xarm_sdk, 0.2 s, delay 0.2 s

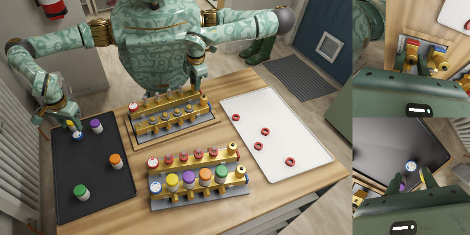R 489 -349 83, 0 0 -100, -35 -94 0, 54. L 347 132 98, 0 0 -100, 95 31 0, 30. Base. Camera 1055 15 767, -63 3 -78, 10 99 -4
right.set_servo_cartesian([488.9, -348.8, 83.0, 179.9, 0.2, -20.4])
right.set_gripper_position(418)
left.set_servo_cartesian([347.4, 131.6, 98.4, -179.9, 0.1, 107.9])
left.set_gripper_position(235)
base.move(0.0, 0.0, 0.0)

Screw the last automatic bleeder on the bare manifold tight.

right.set_servo_cartesian([488.7, -348.9, 83.1, 179.9, 0.2, -20.4])
left.set_servo_cartesian([346.6, 131.2, 95.8, -180.4, 0.3, 51.7])
left.set_gripper_position(0)
base.move(-0.1, -0.1, 0.0)
